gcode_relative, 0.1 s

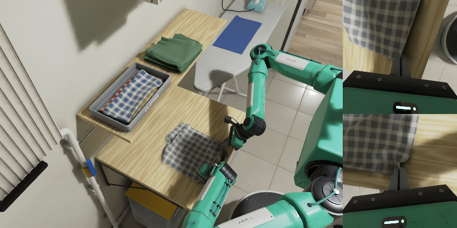R 436 -21 23, 48 14 -86, 27 -96 0, 2. L 445 182 29, 42 -20 -88, -90 -3 -43, 2. Base. Camera 285 716 1110, 32 -55 -77, -87 -50 -1

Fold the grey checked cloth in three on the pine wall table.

T1 G91 G1 X-1.1 Y0.2 Z-0.4 A0.0 B0.0 C0.0 S4.1
T2 G91 G1 X-2.2 Y-0.1 Z0.0 A-0.1 B-0.3 C0.0 S0.0
